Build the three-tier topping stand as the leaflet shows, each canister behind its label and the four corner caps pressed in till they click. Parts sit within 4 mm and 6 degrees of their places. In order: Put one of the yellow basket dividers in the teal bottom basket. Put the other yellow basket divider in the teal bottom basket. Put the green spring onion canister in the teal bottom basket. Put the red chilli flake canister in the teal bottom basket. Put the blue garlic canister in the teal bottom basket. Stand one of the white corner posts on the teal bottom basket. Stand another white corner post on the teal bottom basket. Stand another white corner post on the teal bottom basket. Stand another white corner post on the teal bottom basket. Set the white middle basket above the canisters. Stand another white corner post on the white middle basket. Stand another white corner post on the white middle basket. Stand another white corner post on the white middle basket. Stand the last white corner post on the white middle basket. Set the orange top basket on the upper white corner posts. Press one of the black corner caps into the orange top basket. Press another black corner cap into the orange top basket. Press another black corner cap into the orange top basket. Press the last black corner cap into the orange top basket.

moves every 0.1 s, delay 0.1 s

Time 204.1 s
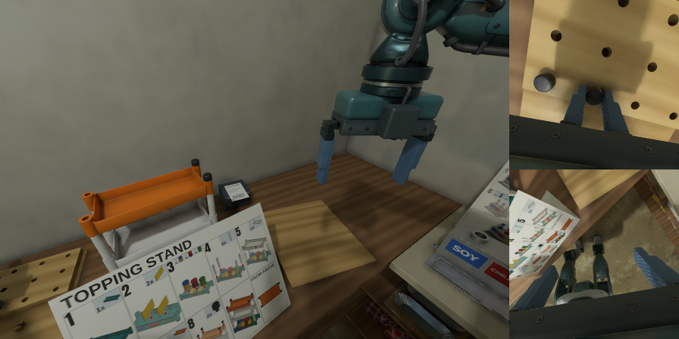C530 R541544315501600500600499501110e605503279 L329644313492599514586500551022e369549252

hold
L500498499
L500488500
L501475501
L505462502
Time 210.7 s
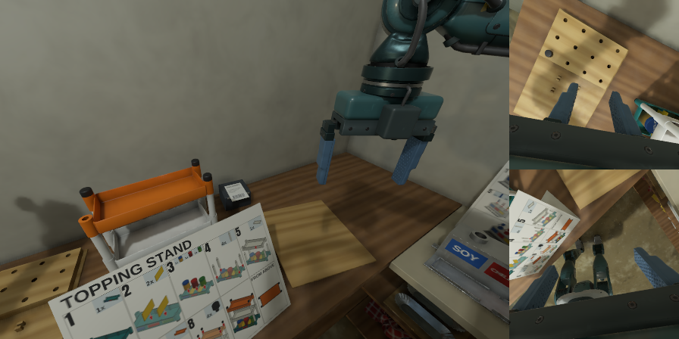C530 R541544315500600500600500501110e605503279 L348587322482597518574501568046e366542239

L464535483502496501500
L466537483501496501500
L466539484501496501500
L467539485502496501500
L469540485502496502500
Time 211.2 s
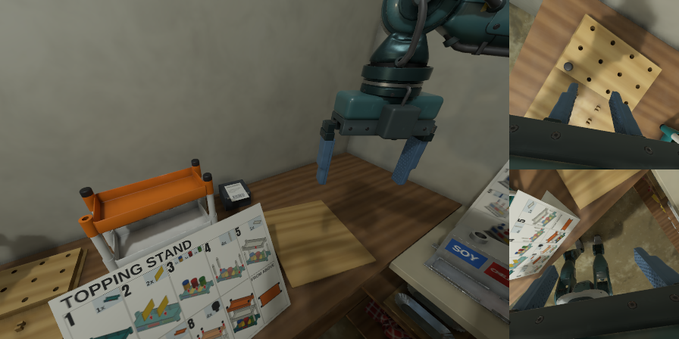C530 R541544315500600500600500501110e605503279 L327609312479596519567500574046e366545232

L471541486501496502500
L477540489501496501500
L483538492
L488537495
L492536496
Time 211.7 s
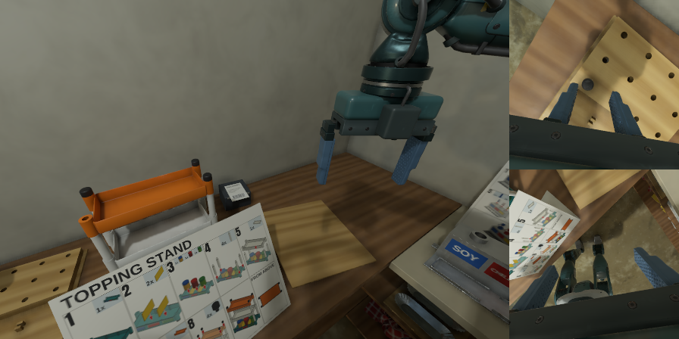C530 R541544315500600500600500501110e605503279 L315631306476595520563500577046e366546239

L496531498
L499524499
L500513500
L500504500
hold
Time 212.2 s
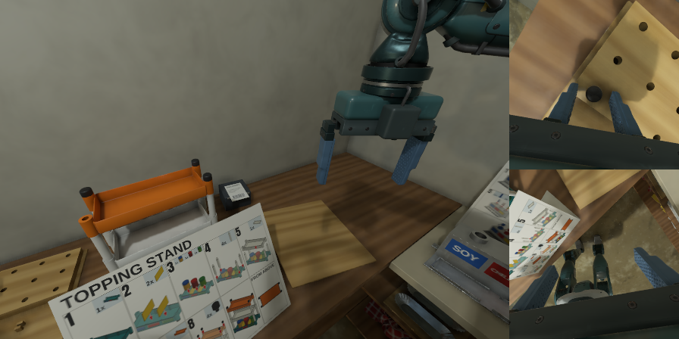C530 R541544315501600500600499501110e605503279 L314642306476595520563500577046e367549246

hold
L500503500500500500491
L499507500500500500460
L499505500500500500460
L500502500500500500463
hold
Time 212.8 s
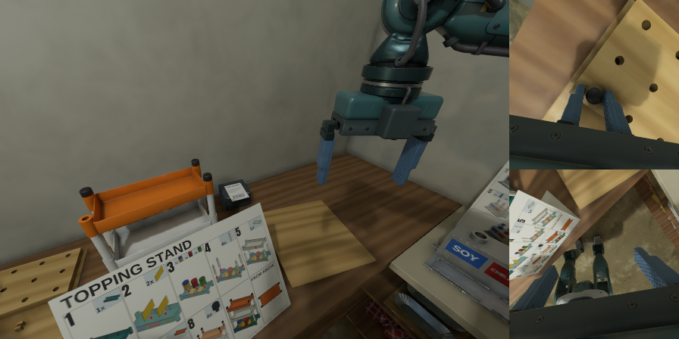C530 R541544315501600500600499501110e605503279 L314643306476595520563500577023e367550247

hold
hold
L500498500
L500489500
L503478501
L514470503500501500500
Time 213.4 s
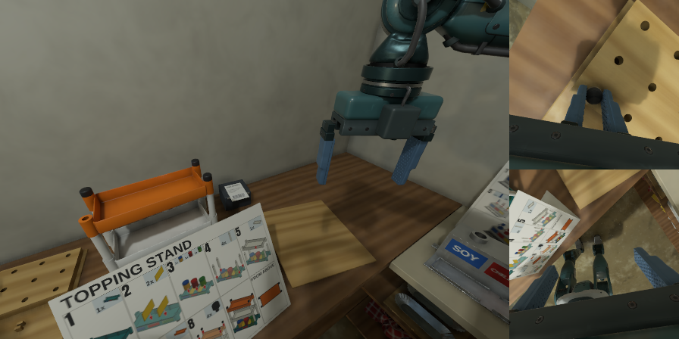C530 R541544315501600500600499501110e605503279 L314640306476595520563500577022e367548243

L526465505500502500500
L534465507500503500500
L538468508500504500500
L540470508500504500500
L542470508499504499500
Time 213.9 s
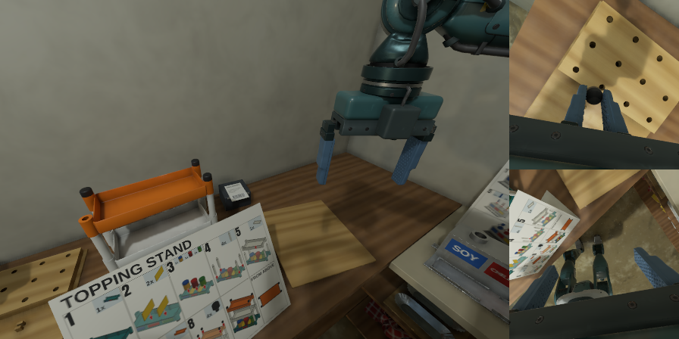C530 R541544315501600500600499501110e605503279 L330622309477595521567500574022e366545230

L542470508499505499500e501502491
L541471509500505500500e501502494
L541470509500504500500e501501498
L542470508500504499500e500499503
L542471508500504499500e500499506
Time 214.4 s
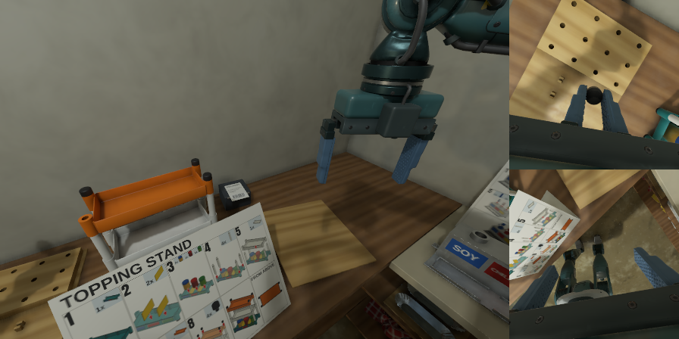C530 R541544315501600500600499501110e605503279 L353605314478595523573500568022e366545227

L541471509500504500500e500499510
L541470509499505500500
L541470508499505499500
L541471508500504499500
L541471508500504500500
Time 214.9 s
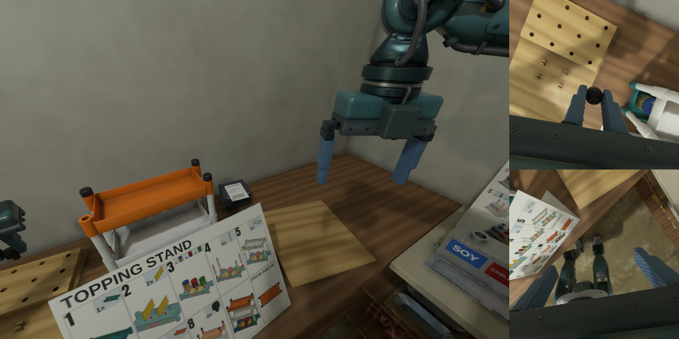C530 R541544315501600500600499501110e605503279 L376589319481595524579500562022e366543234

L541470509500504500500
L541470509500504500500
L541470508500504500500
L541470508500504500500
L540472508500505500500e509482530
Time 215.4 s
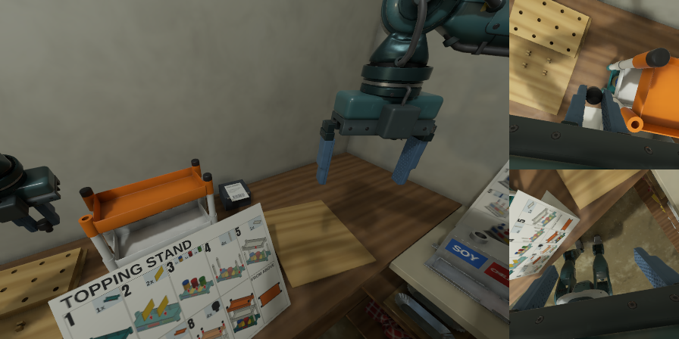C530 R541544315501600500600499501110e605503279 L398572323482595526583500556022e368538250

L536477508500505499500
L525493505
L513509502
L504510501
hold
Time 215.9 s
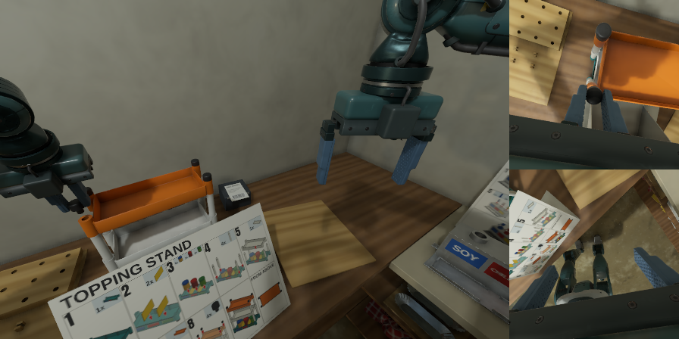C530 R541544315501600500600499501110e605503279 L412568326484595527586500551022e371534258

hold
L500503500
L499506500499500501500
L499509500
L499511500
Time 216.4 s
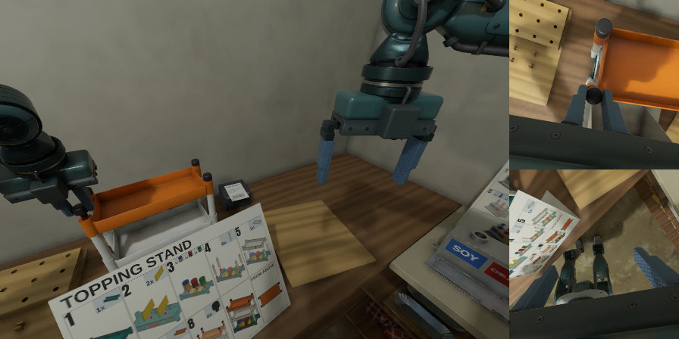C530 R541544315501600500600499501110e605503279 L412570326484595526586501551022e371534258

L500512500
L500512500
L500511500
L500512500
L499513500
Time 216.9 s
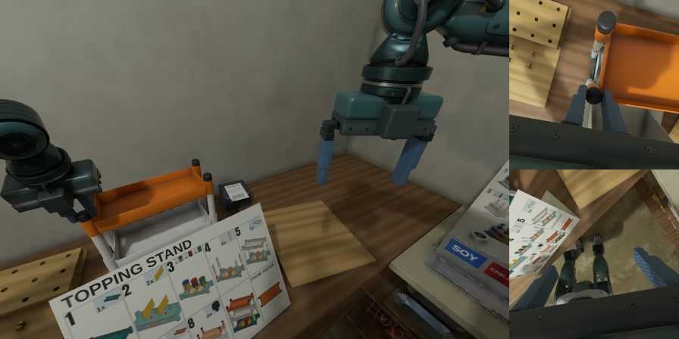C530 R541544315500600500600500501110e605503279 L412574327483595528586500551022e370536258

L499512501
L499505501
L499499501
L500498501
L500498500
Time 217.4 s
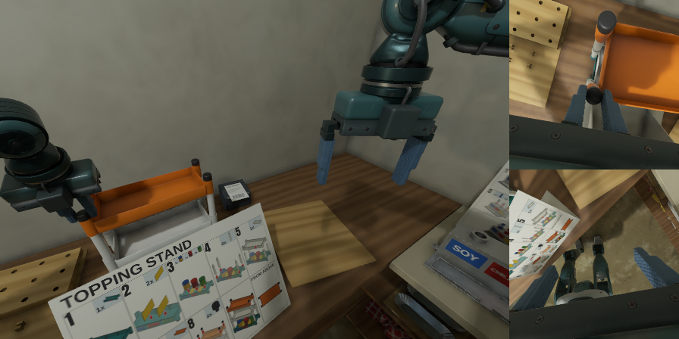C530 R541544315501600500600499501110e605503279 L412573326484595526586500551022e371535258

hold
hold
L500501500
L500503500501500500512
L500503500
hold
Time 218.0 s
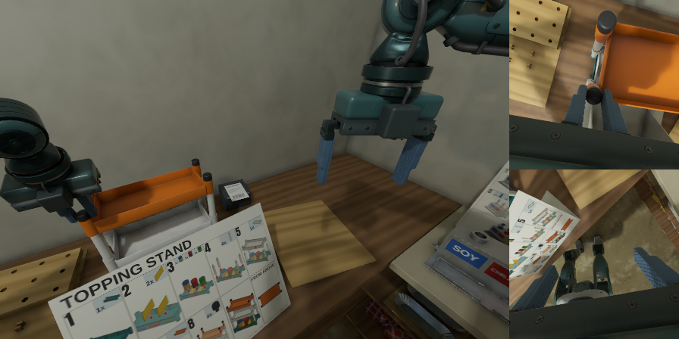C530 R541544315501600500600499501110e605503279 L412574326484595527586500551030e370536257

hold
L500498500499500500512
L500488500
L500476500
L500463500
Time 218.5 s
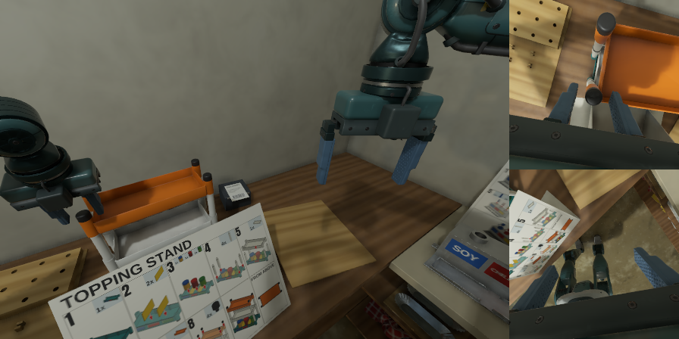C530 R541544315501600500600499501110e605503279 L412572326484595526586501551046e371535258

L500455500500500500534
L501461500e505484506
L501473500
L500486500
hold
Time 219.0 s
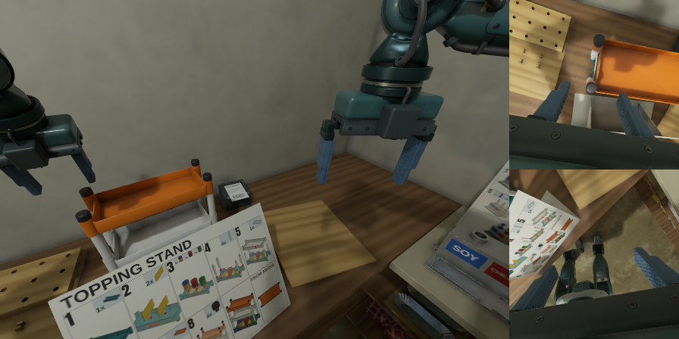C530 R541544315501600500600499501110e605503279 L412552326484595526586500551077e373528262

hold
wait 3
L500501500
hold
hold
hold
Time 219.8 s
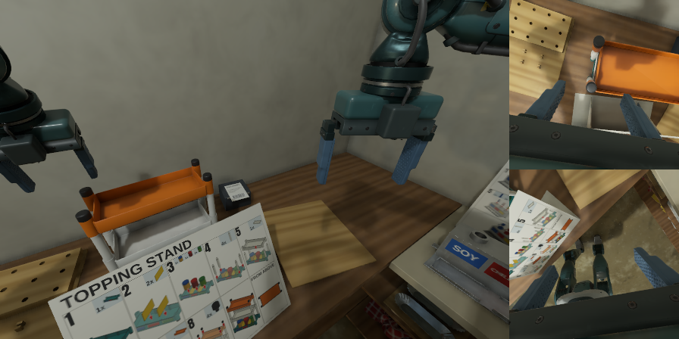C530 R541544315501600500600499501110e605503279 L412552326484595526586500551080e373528261

hold
hold
hold
hold
hold
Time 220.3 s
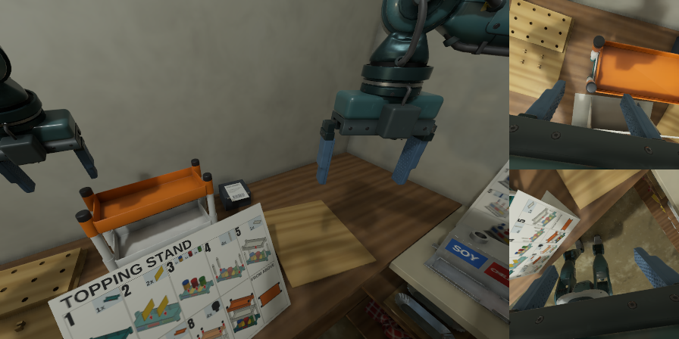C530 R541544315501600500600499501110e605503279 L412552326484595526586500551080e373528261

hold
hold
hold
hold
hold
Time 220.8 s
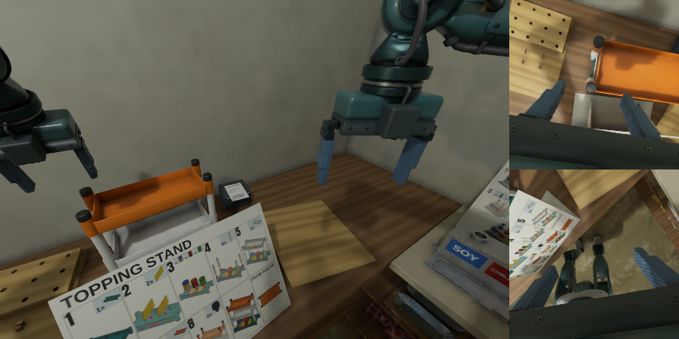C530 R541544315501600500600499501110e605503279 L412552326484595526586500551080e373528261

done
